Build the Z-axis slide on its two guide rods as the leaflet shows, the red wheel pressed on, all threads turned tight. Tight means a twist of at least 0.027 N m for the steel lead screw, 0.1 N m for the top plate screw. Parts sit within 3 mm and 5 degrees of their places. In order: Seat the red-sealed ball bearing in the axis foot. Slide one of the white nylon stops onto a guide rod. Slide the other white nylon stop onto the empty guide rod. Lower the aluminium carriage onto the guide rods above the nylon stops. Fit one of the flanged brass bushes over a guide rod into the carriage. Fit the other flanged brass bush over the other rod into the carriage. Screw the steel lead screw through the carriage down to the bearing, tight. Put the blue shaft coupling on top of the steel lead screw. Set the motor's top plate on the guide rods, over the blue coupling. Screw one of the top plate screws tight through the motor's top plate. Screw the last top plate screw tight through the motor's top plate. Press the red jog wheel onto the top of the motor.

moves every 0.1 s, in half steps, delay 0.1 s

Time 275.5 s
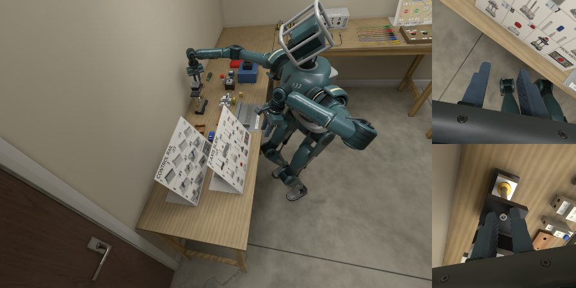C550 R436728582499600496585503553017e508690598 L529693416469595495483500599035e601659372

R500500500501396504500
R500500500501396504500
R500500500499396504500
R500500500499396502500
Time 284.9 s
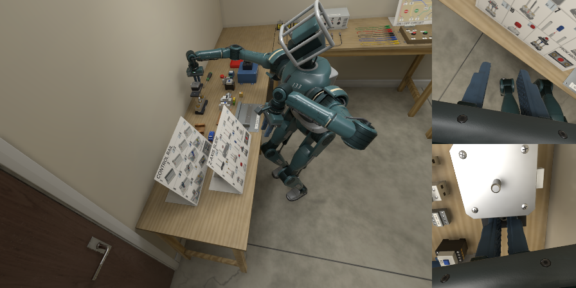C550 R436731581500600500404500527009e508690598 L529693416469595495483500599035e601659372

R498506499502612499500
R498506499500612500500
R498506499500612500500
R498506499500612500500
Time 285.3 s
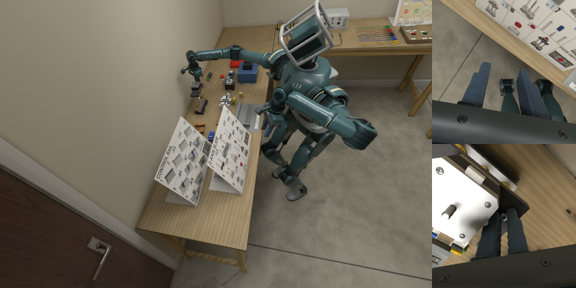C550 R436731581500600500454500589010e507691597 L529693416469595495483500599035e601659372

R498506501500612500500
R500506500500614500500
R500506500502614499500
R500506500502614499500
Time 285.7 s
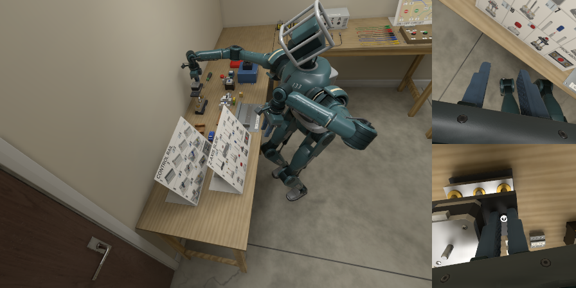C550 R435731581500600500534500594010e507691597 L529693416469595495483500599035e601659372

R500506500500614500500
R500506500500614500500
R498506501500612500500e498498501
R498506501502614499500
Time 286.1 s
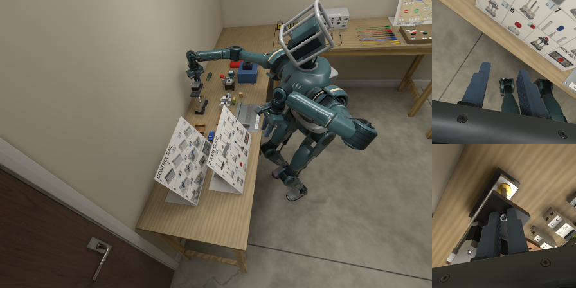C550 R436731581500600500592500539010e507691597 L529693416469595495483500599035e601659372

R498506501501600498500
R498504501500578500500
R500504500500562500500
R501502502500556500500
